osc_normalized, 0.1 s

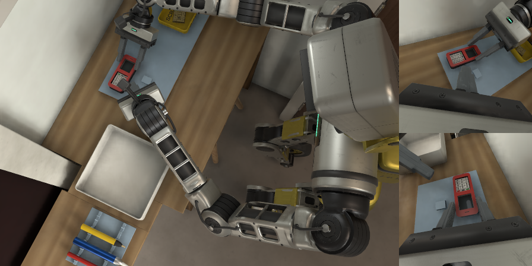R 611 -184 41, 22 69 -68, 95 -30 0, 48. L 573 -94 82, 45 -59 -67, -79 -61 0, 0. Base. Camera 319 264 1168, 4 -23 -97, -99 -16 -1

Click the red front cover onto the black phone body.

[0.000, 0.000, -0.006, 0.000, 0.000, 0.000, 0.31, 0.000, 0.000, 0.000, 0.000, 0.000, 0.000, 1.00, 0.000, 0.000, 0.000]
